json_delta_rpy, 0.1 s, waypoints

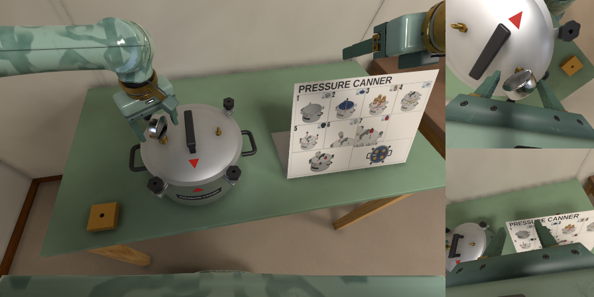R 506 -273 398, 71 16 -68, 22 -97 1, 60. L 458 159 224, 0 0 -100, -59 80 0, 78. Base. Head 0 56. Camera 130 0 622, 56 0 -83, 0 -100 0

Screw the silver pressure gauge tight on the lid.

{"right": {"position": {"x": -0.1, "y": 1.0, "z": -0.2}}, "left": {"position": {"x": -0.2, "y": -0.1, "z": -0.3}, "rotation": {"roll": 0.0, "pitch": 0.5, "yaw": 40.5}}, "base": {"forward": -0.7, "left": 0.6, "turn_left": 0.0}, "head": {"pan": -0.2, "tilt": 0.8}}
